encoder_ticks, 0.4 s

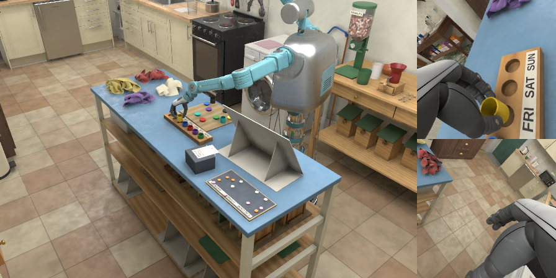R joints 114 38 -55 89 75 -113 44, 489 -231 487, 0 0 -100, 100 0 0, 96, tips 15 -12 123, 21 106 124, 4 106 125. L joints 82 87 -98 81 73 -35 32, 450 628 69, 0 0 -100, -91 -42 0, 26, tips 15 -26 124, 24 -66 125, 6 -67 125. Torso joints 368. Base. Camera -790 1971 1090, 51 -67 -55, -79 -61 0
3345,2478,1424,3066,2898,760,2552,96,15,-12,123,21,106,124,4,106,125,2976,3033,929,2967,2875,1653,2411,26,15,-26,124,24,-66,125,6,-67,125,368,0,0,2048

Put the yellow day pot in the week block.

3345,2478,1424,3066,2898,760,2552,96,15,-12,123,21,106,124,4,106,125,2958,3030,920,2971,2845,1682,2447,11,17,-46,118,23,-56,122,6,-57,121,368,0,0,2048
